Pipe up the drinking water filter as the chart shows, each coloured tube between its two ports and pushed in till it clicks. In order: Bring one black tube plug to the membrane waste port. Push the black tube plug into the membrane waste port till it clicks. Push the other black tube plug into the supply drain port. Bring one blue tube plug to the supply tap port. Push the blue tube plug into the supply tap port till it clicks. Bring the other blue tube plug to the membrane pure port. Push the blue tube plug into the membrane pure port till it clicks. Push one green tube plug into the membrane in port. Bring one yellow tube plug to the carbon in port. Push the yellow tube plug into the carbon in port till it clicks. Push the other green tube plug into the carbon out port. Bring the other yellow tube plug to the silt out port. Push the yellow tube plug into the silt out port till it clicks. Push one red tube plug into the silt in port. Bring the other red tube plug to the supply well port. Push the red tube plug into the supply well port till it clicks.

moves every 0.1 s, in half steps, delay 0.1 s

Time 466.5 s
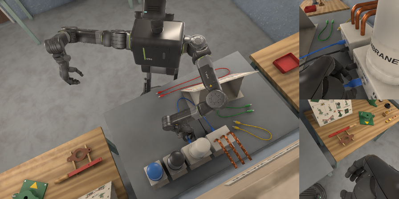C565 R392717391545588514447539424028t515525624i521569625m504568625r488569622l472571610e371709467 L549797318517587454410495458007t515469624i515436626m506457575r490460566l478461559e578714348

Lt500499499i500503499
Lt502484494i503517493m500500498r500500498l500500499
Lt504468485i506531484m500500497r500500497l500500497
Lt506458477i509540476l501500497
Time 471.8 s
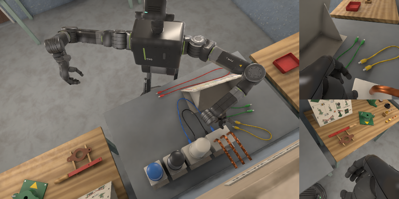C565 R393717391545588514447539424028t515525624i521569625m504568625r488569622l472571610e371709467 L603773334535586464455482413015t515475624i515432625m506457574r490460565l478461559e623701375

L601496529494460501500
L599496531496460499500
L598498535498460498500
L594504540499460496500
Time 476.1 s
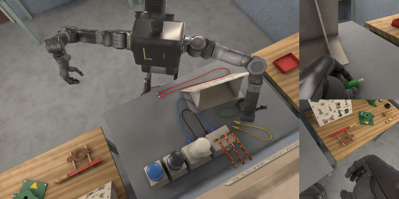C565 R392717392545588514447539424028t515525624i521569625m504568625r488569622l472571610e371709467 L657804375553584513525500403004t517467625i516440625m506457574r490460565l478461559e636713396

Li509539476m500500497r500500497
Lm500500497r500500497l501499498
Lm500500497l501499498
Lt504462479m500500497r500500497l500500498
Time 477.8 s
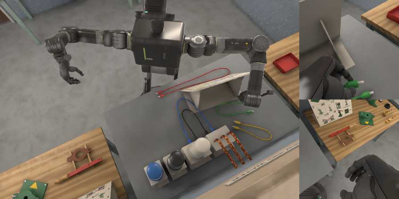C565 R393717392545588514447539424028t515525624i521569625m504568625r488569622l472571610e371709467 L648776370543588481514473405003t513466624i517442625m507455562r490457555l478458550e642707425

L437428477470524515500
L430432474472526515500
L428436470476528514500
L423442469480528512500
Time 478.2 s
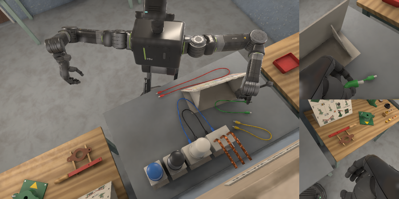C565 R393717392545588514447539424028t515525624i521569625m504568625r488569622l472571610e371709467 L636761365529586458503455411003t514466623i516442625m507455562r489457555l478458550e642708433

L419448470484528511500
L417454466488526510500
L414458464490526510500
L412464463494526509500
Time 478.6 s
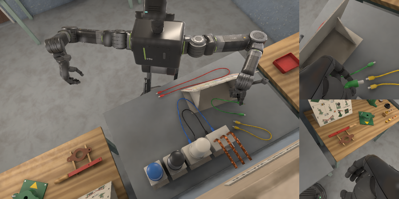C565 R393717392545588514447539424028t515525624i521569625m504568625r488569622l472571610e371709467 L620751359514582444490445417003t514466624i516442625m507455562r489457555l478458550e642708431

L410470461495528507500t509464481i508535479
L409476459499526504500t508468485i506532483
L407482458501524504500t507474489i505526488m500500499
L407488458504524501500t504481493i503518492
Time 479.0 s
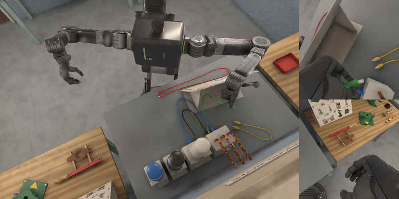C565 R393717392545588514447539424028t515525624i521569625m504568625r488569622l472571610e371709467 L602745352500580440479441422003t516466624i516442625m507455562r489457555l478458550e642706417

L407494456504524499500e469478396
L405500456506522497500e463476393
L404504454508520497500e452474389
L407512456507518495500
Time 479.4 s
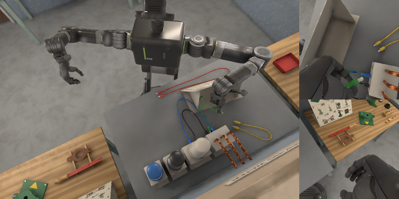C565 R393717392545588514447539424028t515525624i521569625m504568625r488569622l472571610e371709467 L584743344491581443467443425004t518467624i516441625m507455562r489457555l478458550e636702397

L407514456507518493500
L407520458507518493500t501481494m500500501
L407522458507518493500
L409526459505516493500
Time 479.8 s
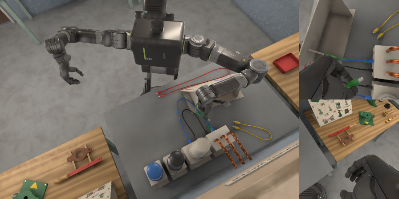C565 R393717391545588514447539424028t515525624i521569625m504568625r488569622l472571610e371709467 L565746336489585448455449427004t518467624i516441625m507455562r489457555l478458550e624699376

L410530461505516491500e411496420
L410532463505514491500
L410534463503514491500
L411538465503514493500e407500445
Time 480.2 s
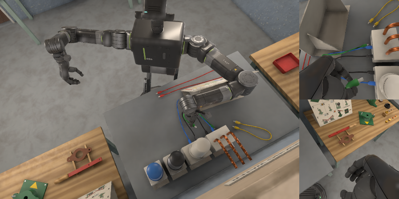C565 R393717391545588514447539424028t515525624i521569625m504568625r488569622l472571610e371709467 L547752329489587453444455430004t518467624i516441625m507455562r489457555l478458550e607699360

L412540465501514492500
L413542467501514492500t501476490i504523490l500500501
L413544469501514492500t502472488i505527488
L417548470501514494500t503468485i506530485
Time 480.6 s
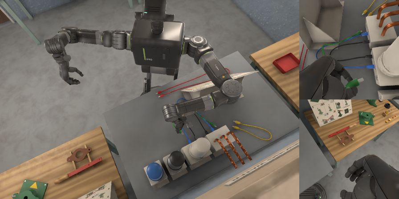C565 R392717391545588514447539424028t515525624i521569625m504568625r488569622l472571610e371709467 L529760322490589455436460435004t517467624i516441625m507455562r489457555l478458550e587700350

L417550470499514494500t505465483i505535481
L420554474497514492500t507462479i507538477
L424560475497516492500t508461478i509539476e403530491
L439570478498518490500e412532497
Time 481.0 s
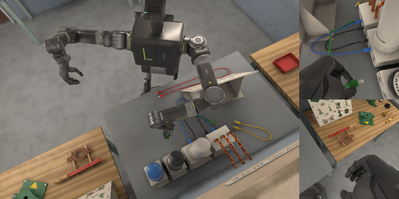C565 R392717391545588514447539424028t515525624i521569625m504568625r488569622l472571610e371709467 L513770317491589456428464441003t515466624i516441625m507455562r489457555l478458551e568705346

L462580482498520488500e429538502
L499580492500518486500e458538503
L541568503499516484500
L575552511501512484500
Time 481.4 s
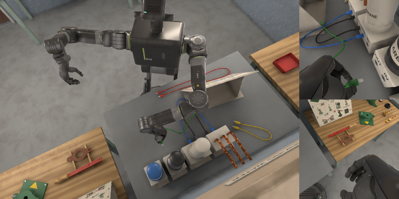C565 R392717391545588514447539424028t515525624i521569625m504568625r488569622l472571610e371709467 L504785313493590456418470451002t517465624i516440625m507455562r489457555l478458551e554712346

L594536516501510486500t503468484i508535481l501500500
L601524519502506487500t501476490i506528487m500500499l500500499
L603518518504504487500t499482493i504522491
L590512516504504487500t500477490i505526488
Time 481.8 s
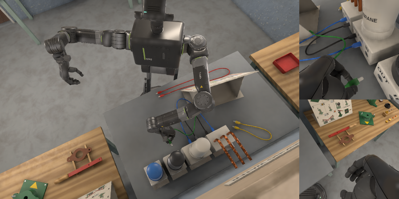C565 R393717391545588514447539424028t515525624i521569625m504568625r488569622l472571610e371709467 L520793315499590457412479457003t519465624i516441625m507455562r489457555l478458551e564715346

L570508514502504489500t501472487i506530485l501500500
L544504508501502494500t502468485i507533482m500500501
L521502504t502469486i507533483
Lt500477491i505526489m499500500
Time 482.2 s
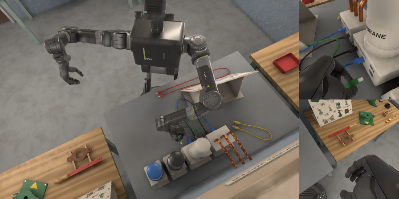C565 R392717391545588514447539424028t515525624i521569625m504568625r488569622l472571610e371709467 L535795318504591459410485459003t518466624i516441625m507455562r489457555l478458550e574715347

Lt499483494i504520492m500500499
hold
Lm500500501
hold
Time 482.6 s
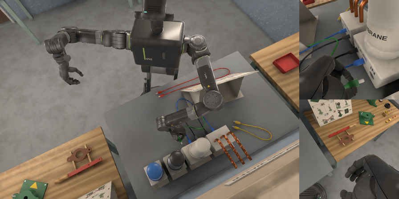C565 R392717391545588514447539424028t515525624i521569625m504568625r488569622l472571610e371709467 L535796318505591459410486458004t516467624i519441626m507455561r489457555l478458550e574715347

L504498501t504481493
L505498503
Lt507482493
hold
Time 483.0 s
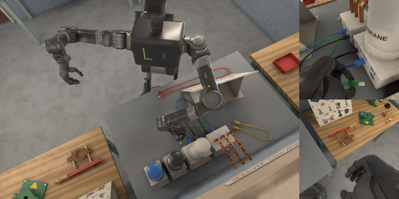C565 R392717391545588514447539424028t515525624i521569625m504568625r488569622l472571610e371709467 L536795318505591459410486458003t514466624i520441626m506455563r489457555l478458550e574715347

hold
hold
hold
hold
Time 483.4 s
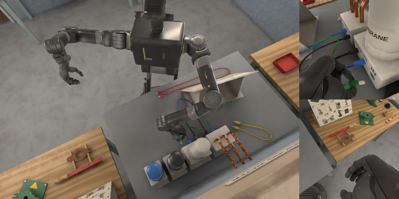C565 R392717391545588514447539424028t515525624i521569625m504568625r488569622l472571610e371709467 L536795318505591459410486458004t516467624i520441626m506455563r489457555l478458550e574715347

hold
Lt506481493
hold
hold
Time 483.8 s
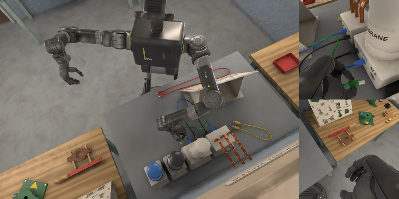C565 R392717391545588514447539424028t515525624i521569625m504568625r488569622l472571610e371709467 L536795318505591459410486458004t517467624i520441626m506455563r489457555l478458550e574715347

hold
hold
hold
hold
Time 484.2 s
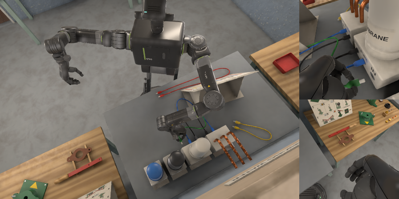C565 R392717391545588514447539424028t515525624i521569625m504568625r488569622l472571610e371709467 L536795318505591459410486458004t519467624i520441626m506455563r489457555l478458550e574715347

hold
hold
hold
hold
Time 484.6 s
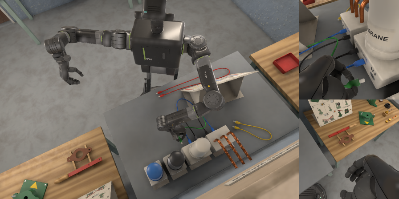C565 R392717391545588514447539424028t515525624i521569625m504568625r488569622l472571610e371709467 L536795318505591459410486458004t519467624i520441626m506455563r489457555l478458550e574715347

hold
hold
hold
L504500497504494501500t504481493i500520491
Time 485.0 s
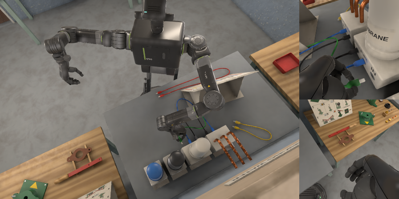C565 R392717391545588514447539424028t515525624i521569625m504568625r488569622l472571610e371709467 L536795318505591459410486458004t519467624i520441626m506455563r489457555l478458550e574715347

L505500493509490505500
L506500491511486506500
L506498489511488506500
L505498493507492505500
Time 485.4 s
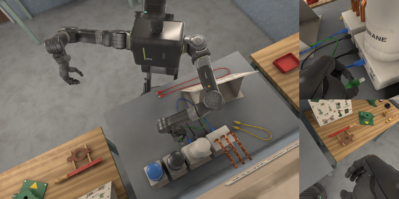C565 R392717391545588514447539424028t515525624i521569625m504568625r488569622l472571610e371709467 L536796318505593463413486453004t521467624i519442625m506455563r489457555l478458550e575715347

hold
hold
hold
hold
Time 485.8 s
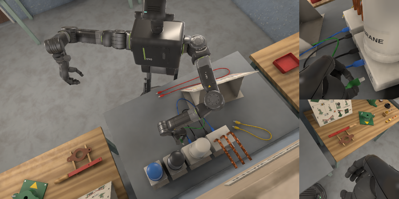C565 R392717391545588514447539424028t515525624i521569625m504568625r488569622l472571610e371709467 L536796317504594466415486449004t521467624i519442625m506455563r489457555l478458550e575716348

hold
hold
Lt500481494
hold
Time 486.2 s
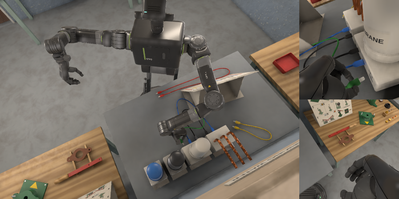C565 R392717391545588514447539424028t515525624i521569625m504568625r488569622l472571610e371709467 L536796317504594466415486449004t522467624i519442625m506455563r489457555l478458550e575716348

hold
hold
hold
hold
